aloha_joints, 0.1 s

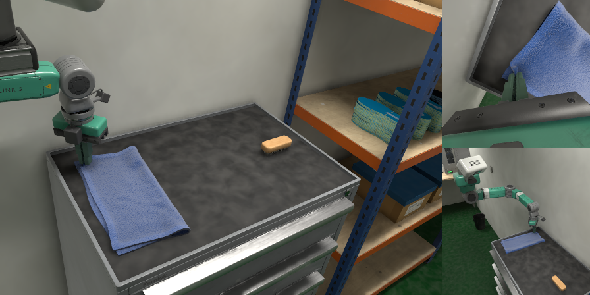R joints -91 87 95 90 -84 -82 136, 388 404 28, 5 4 -100, 69 -72 0, 4. Torso joints 190. Base. Camera 161 -399 640, 52 65 -56, 82 -56 11
[-1.581, 1.518, 1.653, 1.571, -1.474, -1.437, 2.379, 0.03, 0.190, 0.000, 0.000, 0.000]

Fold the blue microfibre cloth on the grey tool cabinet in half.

[-1.572, 1.533, 1.635, 1.571, -1.488, -1.456, 2.374, 0.00, 0.190, 0.000, 0.000, 0.000]
